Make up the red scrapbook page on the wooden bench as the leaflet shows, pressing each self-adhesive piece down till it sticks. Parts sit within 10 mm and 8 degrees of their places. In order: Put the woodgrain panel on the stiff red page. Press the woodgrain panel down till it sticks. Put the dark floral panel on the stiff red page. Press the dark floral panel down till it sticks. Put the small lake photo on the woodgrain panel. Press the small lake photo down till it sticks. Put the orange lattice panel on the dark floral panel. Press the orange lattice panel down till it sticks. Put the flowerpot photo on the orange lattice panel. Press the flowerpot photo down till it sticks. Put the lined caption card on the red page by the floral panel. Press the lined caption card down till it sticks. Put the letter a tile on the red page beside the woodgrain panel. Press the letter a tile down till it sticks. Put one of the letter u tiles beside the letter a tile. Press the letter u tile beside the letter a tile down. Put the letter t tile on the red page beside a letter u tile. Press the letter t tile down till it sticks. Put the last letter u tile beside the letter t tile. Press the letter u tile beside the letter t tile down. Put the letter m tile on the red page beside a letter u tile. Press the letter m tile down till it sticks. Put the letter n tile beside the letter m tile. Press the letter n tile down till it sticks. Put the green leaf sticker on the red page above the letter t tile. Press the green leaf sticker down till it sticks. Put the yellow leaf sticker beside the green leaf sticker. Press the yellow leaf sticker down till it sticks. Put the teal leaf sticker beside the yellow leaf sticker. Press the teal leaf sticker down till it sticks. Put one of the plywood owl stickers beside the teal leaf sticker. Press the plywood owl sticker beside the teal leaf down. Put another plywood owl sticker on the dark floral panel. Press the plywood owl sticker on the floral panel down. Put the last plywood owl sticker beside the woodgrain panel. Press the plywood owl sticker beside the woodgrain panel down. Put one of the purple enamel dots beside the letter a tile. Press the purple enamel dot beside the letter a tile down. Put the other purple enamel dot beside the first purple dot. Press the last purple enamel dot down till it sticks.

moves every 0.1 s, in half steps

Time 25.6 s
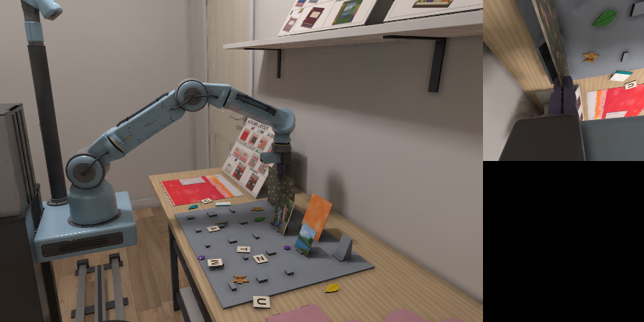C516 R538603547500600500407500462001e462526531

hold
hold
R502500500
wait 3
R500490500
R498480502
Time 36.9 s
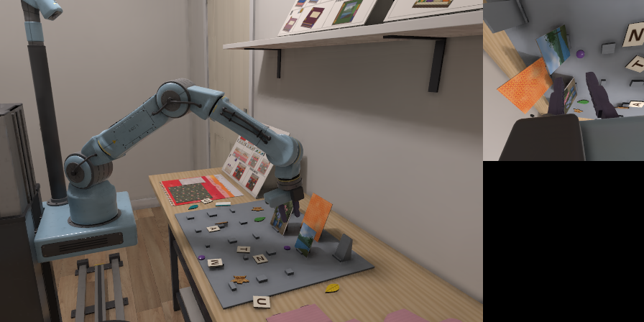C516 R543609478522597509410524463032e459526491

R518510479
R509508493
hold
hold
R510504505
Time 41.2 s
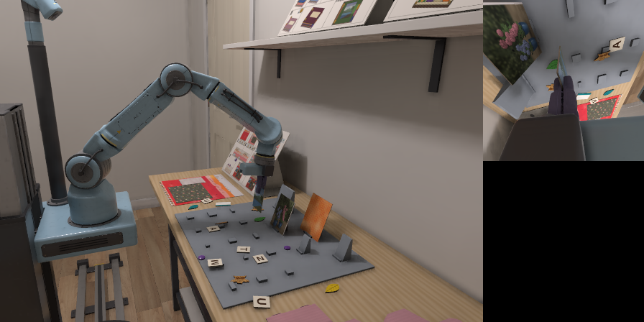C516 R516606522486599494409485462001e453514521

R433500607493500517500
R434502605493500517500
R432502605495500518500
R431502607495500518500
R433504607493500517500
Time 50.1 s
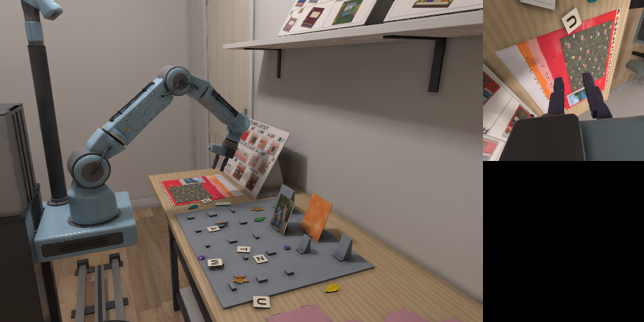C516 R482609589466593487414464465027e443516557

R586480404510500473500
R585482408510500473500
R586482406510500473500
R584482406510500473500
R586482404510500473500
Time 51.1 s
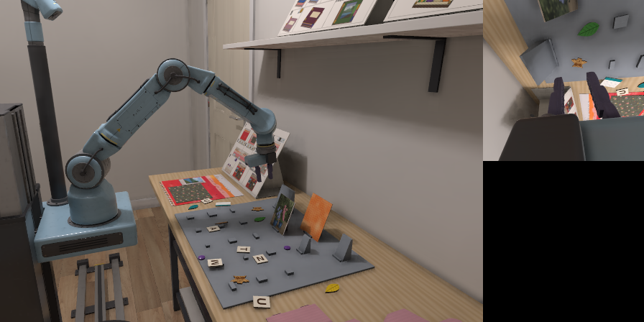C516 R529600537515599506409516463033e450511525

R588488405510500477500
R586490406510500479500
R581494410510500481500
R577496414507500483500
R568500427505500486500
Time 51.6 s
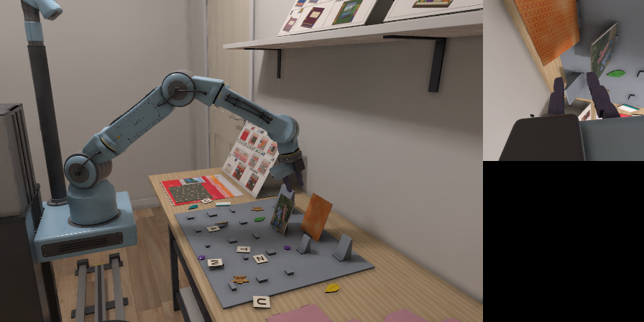C516 R552598511534593514414537465033e458521507

R553502444503500490500
R535506463
R520508477
R509506493
R502502498
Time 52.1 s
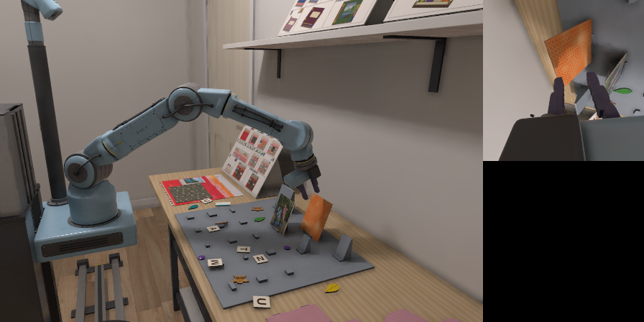C516 R561599502538591515415540466033e463529501

hold
hold
R508502503
R517506507
R531514514
R539520519
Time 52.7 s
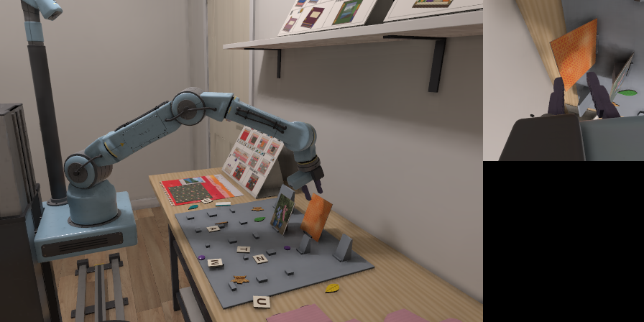C516 R564600503538591515415541466033e466533503

R535532517
R523538510500500500497
R510532505500498504500
R496524500497500510492
R481512490492500519500
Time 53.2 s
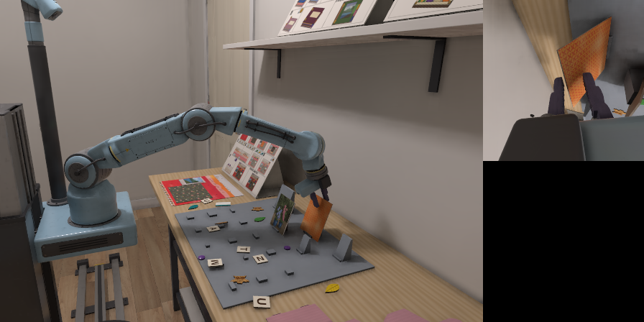C516 R569608506534593515414537465023e472544505

R467502485488500527493
R459498483488500527500
R457496485490500523495
R459496483495500516500
R461498485497500508500
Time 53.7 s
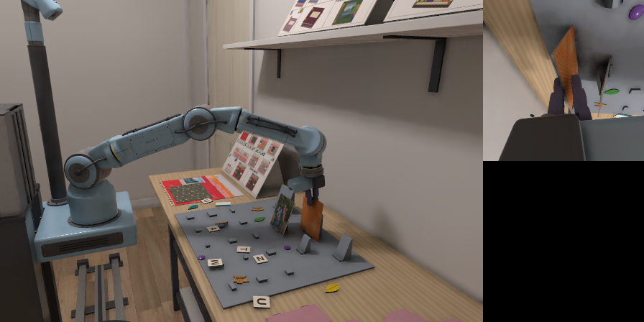C516 R559608502514599506409515462012e472544507

R467500487
R477500492
R488502495
R496500498500500500503
hold
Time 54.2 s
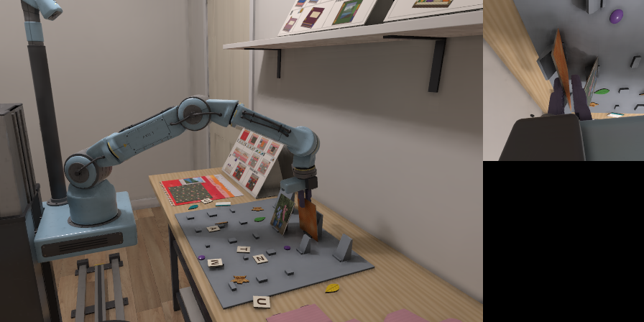C516 R554609499513599506408514462014e469537506

R500500500500500500486
hold
hold
hold
hold
hold
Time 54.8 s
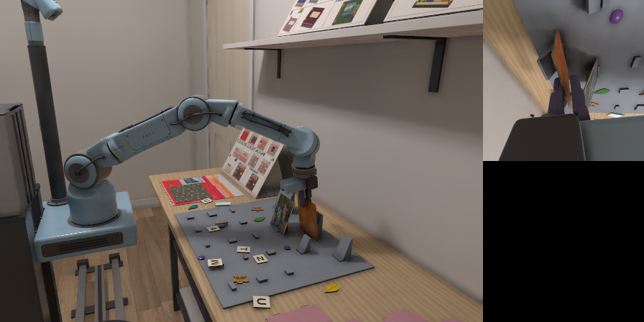C516 R554609499513599506408514462005e469537506

hold
hold
hold
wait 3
R500498500
hold
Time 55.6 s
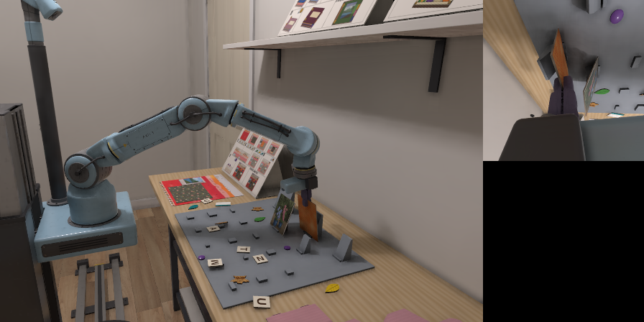C516 R554608499513599506408514462001e469537506

hold
hold
R500492500
R502478500
R504456504
R503438510
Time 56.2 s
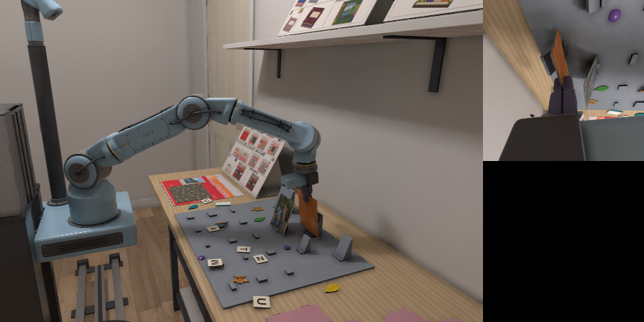C516 R554603500513599506408514462001e468536507

R494418524
R483410539e477456518
R463414559498500506500e467444532
R446430574495500514500e462444545
R433448585493500517500
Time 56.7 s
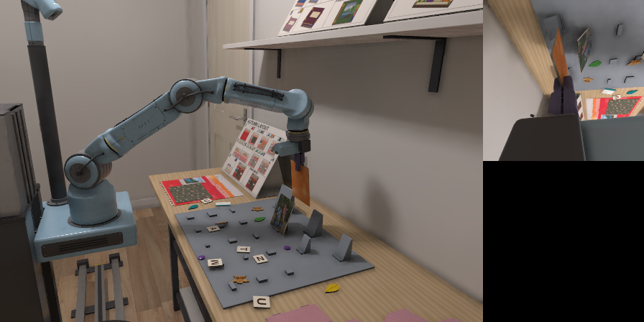C516 R547582513509600504408509462001e461524514

R423464588492500519500
R419478590492500521500
R415486592490500523500
R413496589490500525500
R413504587490500527500
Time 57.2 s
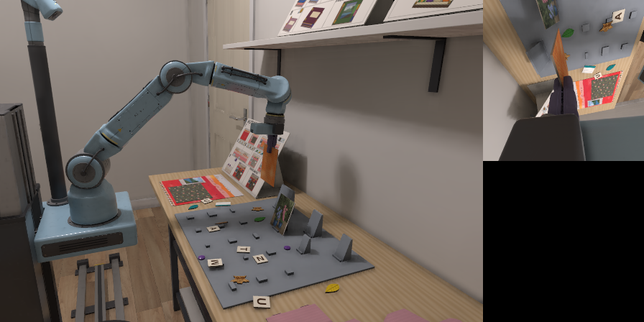C516 R525575537489599496408489462001e450512529

R411508589490500527500
R411512589490500527500
R409516587490500529500
R411520585488502529500
R409524585488500527500e487504543
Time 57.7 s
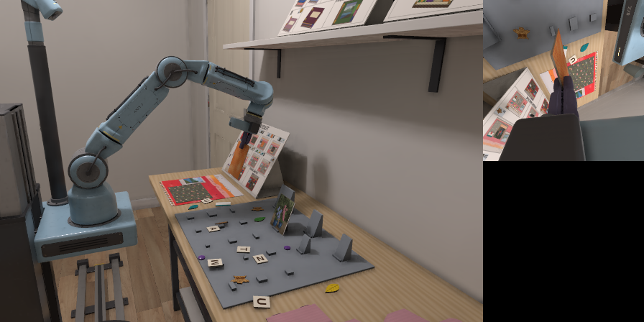C516 R501579560465593486414462465001e444510543

R409526585490500527500
R411528583490500525500
R413532583490500525500
R412536579492500523500
R412538577492500521500
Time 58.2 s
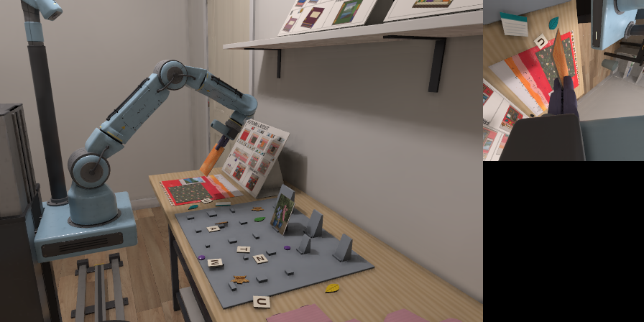C516 R476587582445580477426441469001e440512555

R412542575492500519500
R416546574493500517500
R421550566495502514500
R423552558
R436550543500500502500
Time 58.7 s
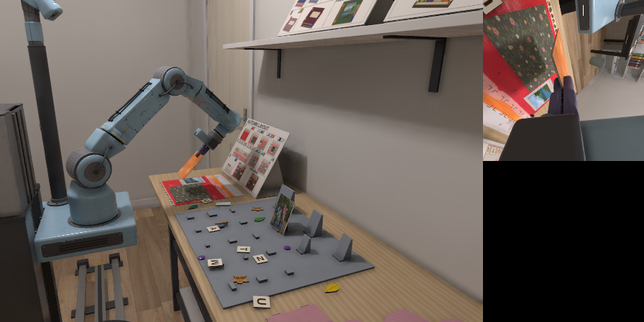C516 R453600601435571473434429474001e437518568

R452546528
R471536514
R484524505
hold
R500502500
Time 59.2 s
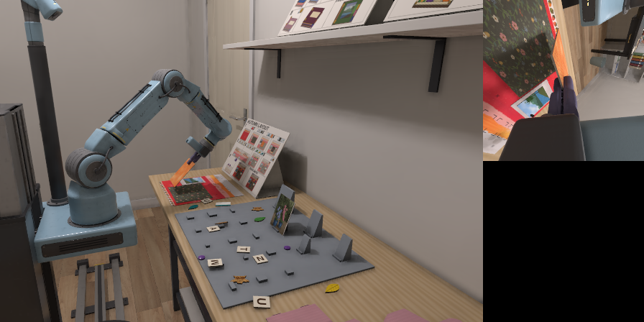C516 R446608605435571473434429474001e435520573

hold
hold
R502510500
R502518500
R504528500
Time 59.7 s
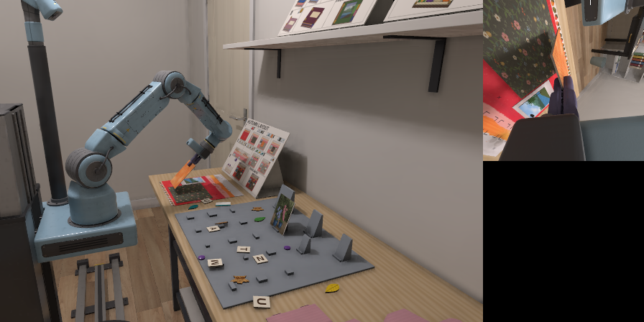C516 R446611605434571473435429474001e435521574

R504532498
R502528500
R500520500500500500524
R500510500e508504497
hold
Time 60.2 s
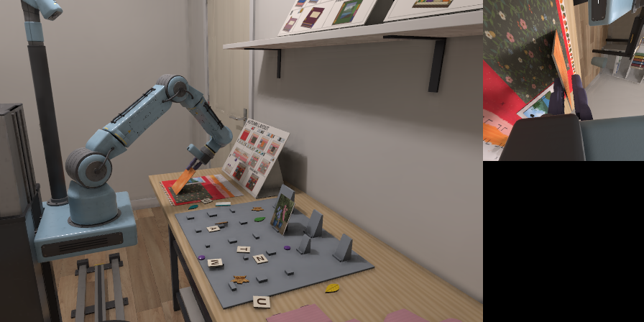C516 R446616605434571473435429474019e438525575

hold
hold
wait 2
R500502500
hold
R502502500
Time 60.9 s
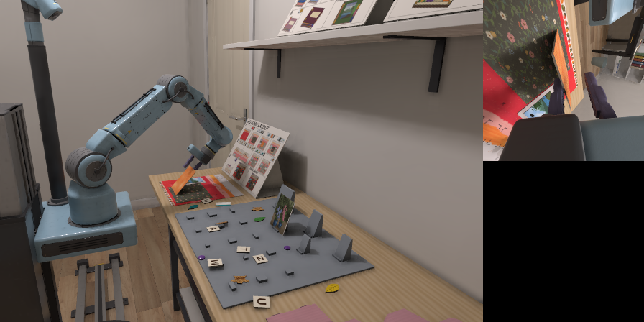C516 R446617605434571473435429474030e438525575

R504504500
R508508503
R513516507
R523526510
R529536510
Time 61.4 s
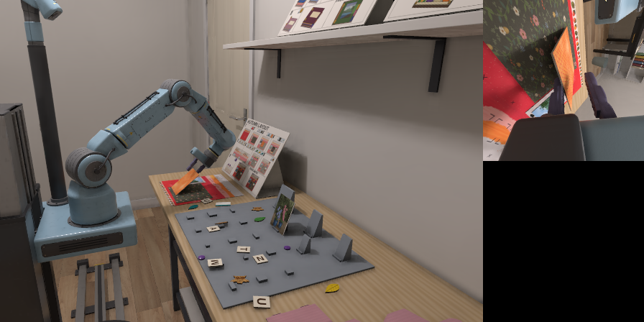C516 R451621607434571473435429474030e441529576

R529542510
R523544510
R519542510
R515538507
R514526505
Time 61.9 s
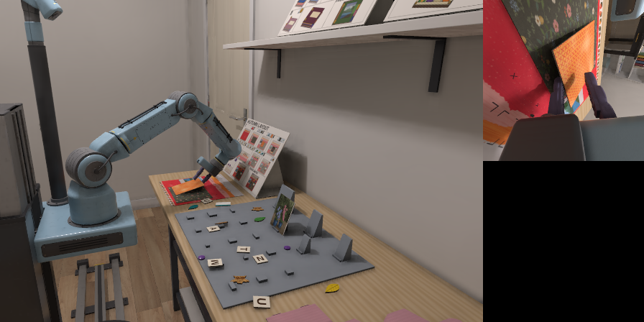C516 R456632609434570473435429474030e446541580

R514514505
R516504505
R515494507502500500491
R510476505
R500464500500500500484
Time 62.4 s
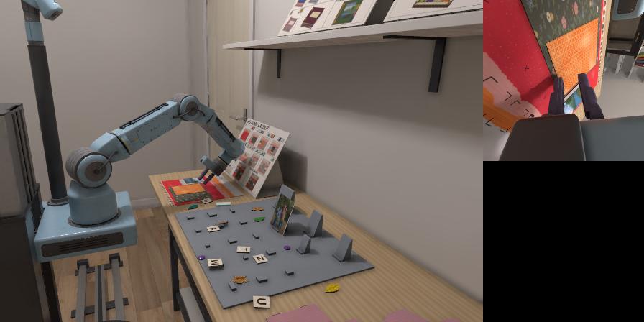C516 R460630610434571474435429473019e447543580

R479470490
R459484483500500500492
R447494480
R444498478500500500494
R453500482
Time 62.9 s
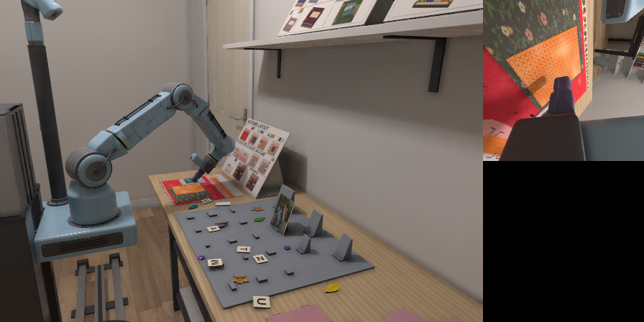C516 R448627605434571474434429473000e442532578

R469500488
hold
R496500500
hold
hold
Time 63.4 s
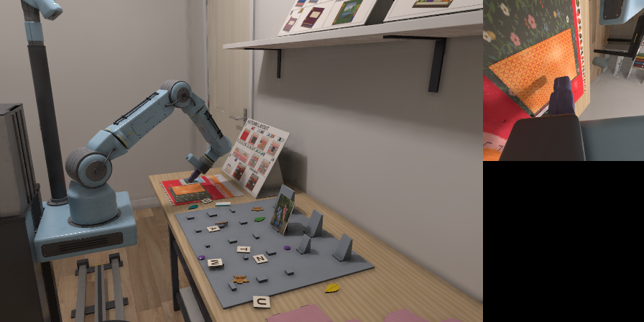C516 R445627604434571474435429473000e440530578

R496510498
R490520495
R488528495
R488528497
R494524500
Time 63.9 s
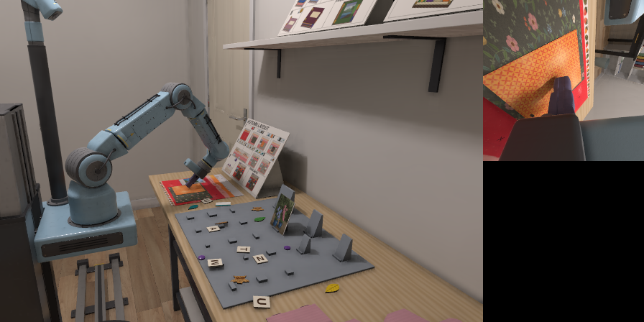C516 R442633604434571474435429473000e440532580

R498520500
hold
hold
hold
R500496498500500500511
R500484498500500500516
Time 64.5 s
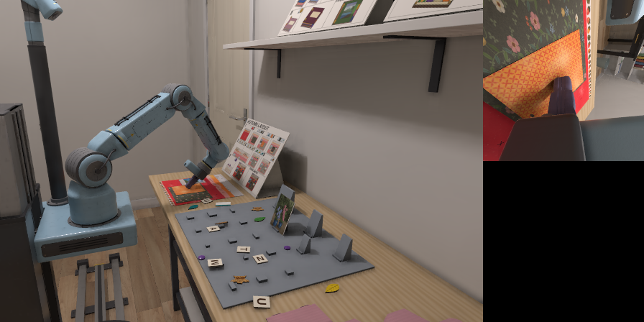C516 R442633603434570473435429473003e441533580

R507464490
R520446481500500498500
R539440459502500494500
R559444438503500490503
R572452423505500488500e513458439
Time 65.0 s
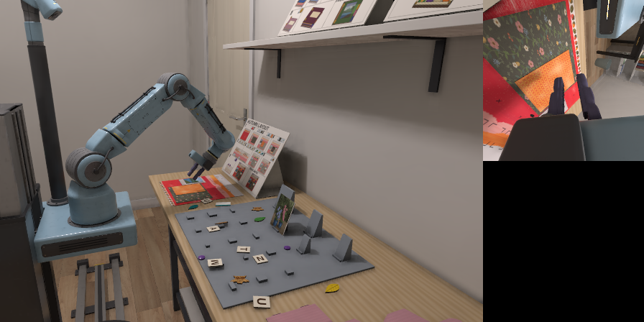C516 R453619593438574475431433472019e440523572

R581458418505500486504
R583464414505500484500
R583468414505500484505
R585472412507500483500
R587474411508500481503
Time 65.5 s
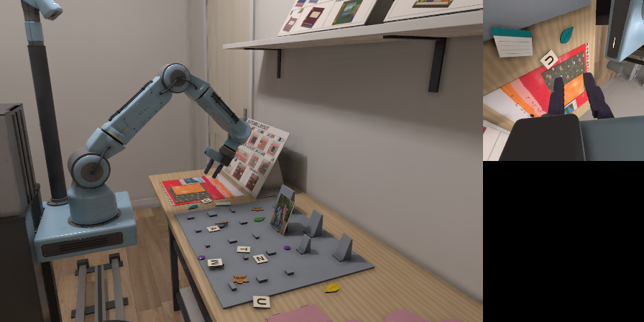C516 R476610569450584481422446468030e443515556

R585476412508500481500
R587480413507500483500
R587482413507500483500
R587482411506500480500
R587482411506500480500
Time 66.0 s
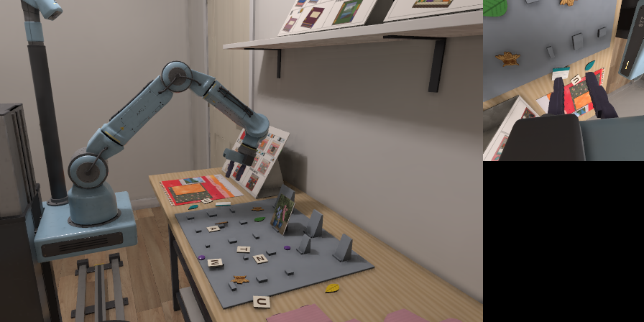C516 R500604545465593486414463465031e448513542

R587484413507498483500
R589488411507498483500
R585490412505500484500
R583492416505500484500e536530445
R580496420505500486500e536536445
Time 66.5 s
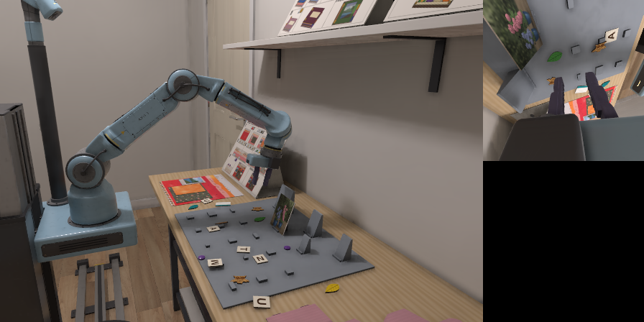C516 R523601521480598492410478463031e457519528

R570498431503500490500
R554502446502500494500
R535508465502500496500
R520510477
hold
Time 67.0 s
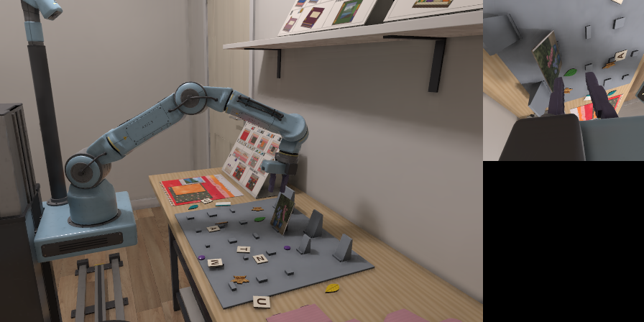C516 R534602510483598494409482462031e464528520

R502502498
hold
hold
R508502505
R517506509
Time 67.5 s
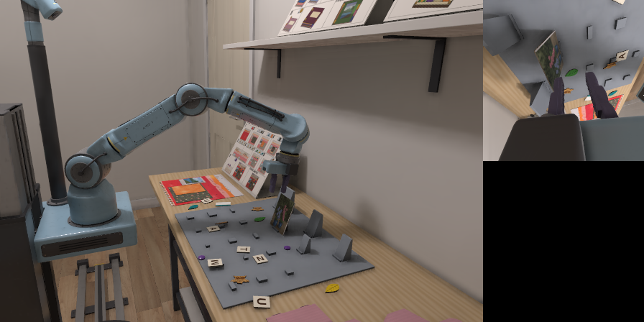C516 R535602511484598494409483462031e465529520

R531514514
R539520519
R531528516
R517534509
R502538500
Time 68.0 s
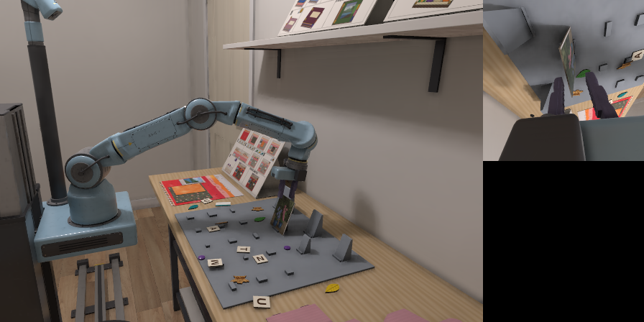C516 R542609514483598494409482462031e471541521

R492536497500500498485
R481520492
R473500490500500500482
R473494490
R479496490
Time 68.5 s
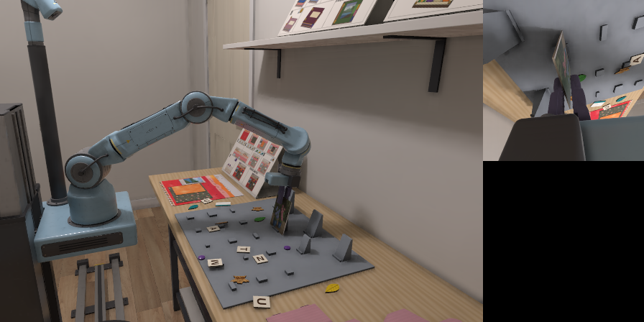C516 R537613512484599494409483462011e468535520

R488498495
hold
hold
R500500500500500500490
hold
hold
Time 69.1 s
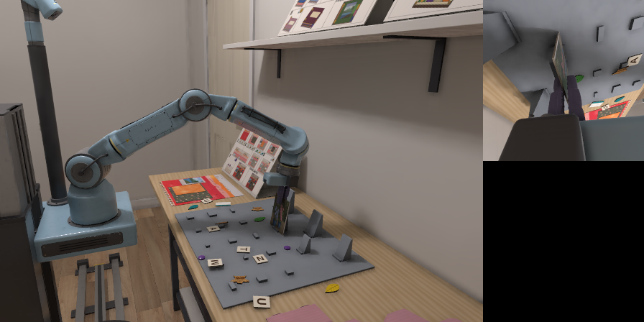C516 R536612512484599494409483462002e467534520

hold
hold
hold
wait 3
R500498500
hold
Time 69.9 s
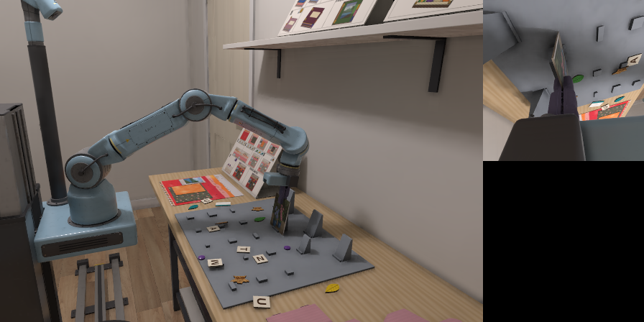C516 R536612512484598494409483462001e467534520

hold
hold
R500490500
R500480502
R491466509
R480460521
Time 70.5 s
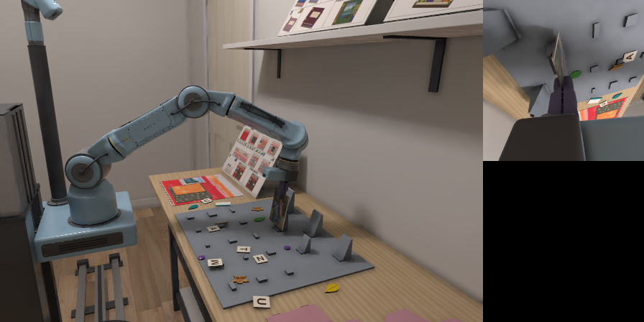C516 R534607513484599494409483462001e466531521

R461458541498500504500
R441468562495500510500
R426478578495500514500
R417484584495500516500
R413490587493500517500
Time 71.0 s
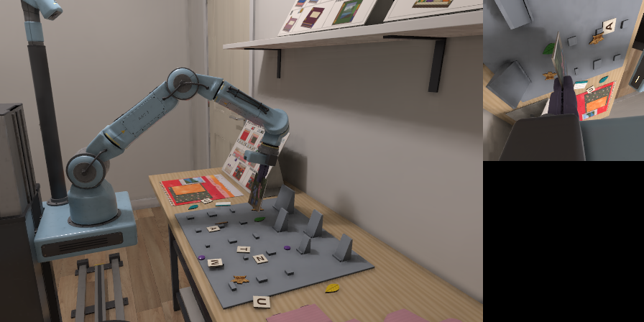C516 R516600532475596490411472463001e456518531

R413496591493500517500
R413500591493500517500e467478544
R413502591492500519500
R415504588492500519500
R415506590492500519500
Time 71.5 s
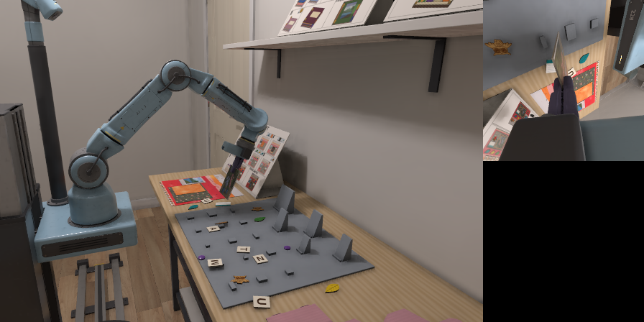C516 R493600556459590483417456466001e446513544

R413508591492500519500
R413510589492500519500
R415512588492500519500
R415512588494500520500
R417514588495500518500
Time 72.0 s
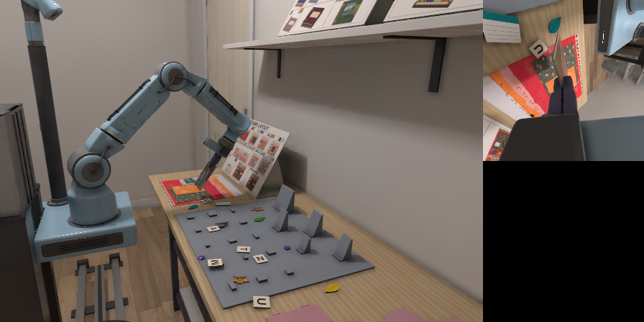C516 R469603580444580477427439470001e440514558

R417514588493500515500
R419516586495500516500
R424520580495500514500
R439520565497500510500
R452518552500500506500
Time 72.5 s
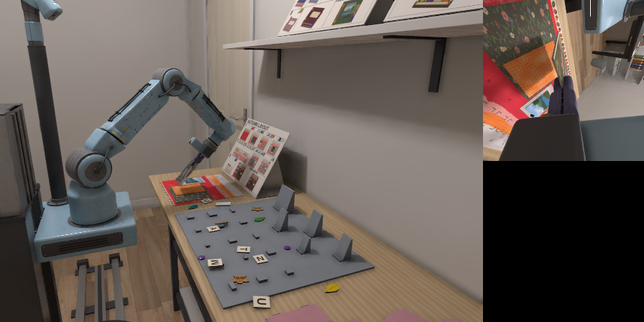C516 R449608601435571473434430473001e436519571

R469516534
R482514519
hold
R498502502
R500500500
hold
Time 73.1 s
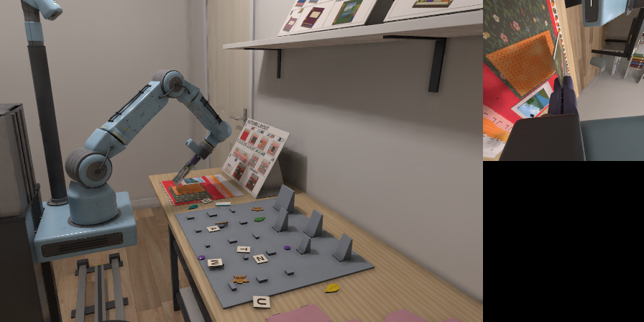C516 R445610604435571473435430472001e434521574

hold
R502508500
R502518500
R502526502498502500500
R500530502
R500528500e514516503
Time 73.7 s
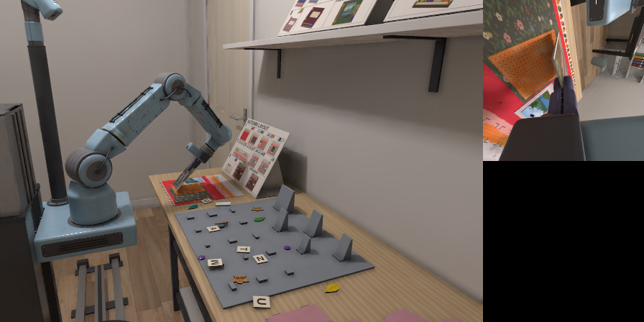C516 R446616605435571473434429474001e436524576

R500520500502500500524
R500512500
R500504500500500500500
hold
hold
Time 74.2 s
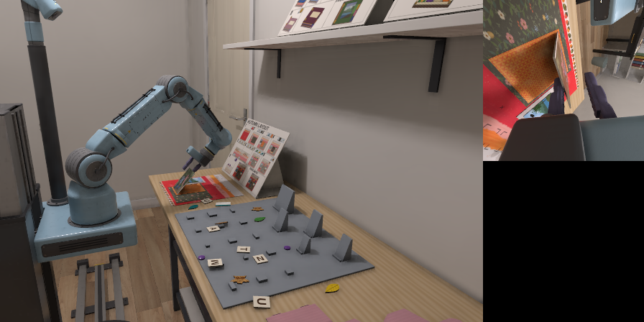C516 R446618605435571474434429473030e437525576

hold
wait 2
R500502500
hold
R502504502
R508508503
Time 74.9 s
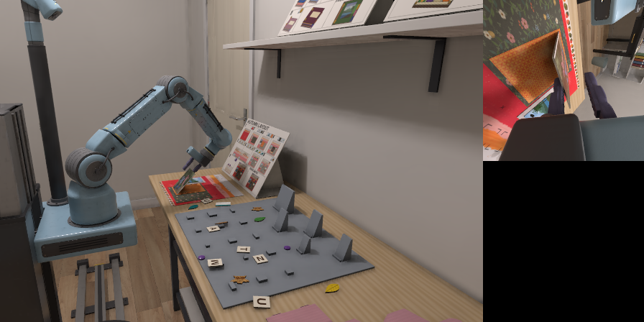C516 R446619605435571474434429473030e438526576

R514514505
R521524508
R527534512
R529540510
R525540508
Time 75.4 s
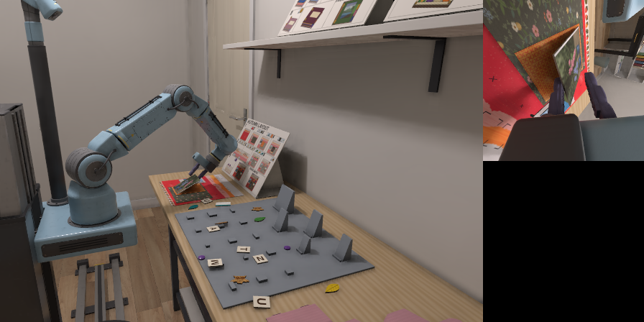C516 R452627607434571473435429473030e442534579

R517536507
R513530507
R514518505
R514508505
R516498505
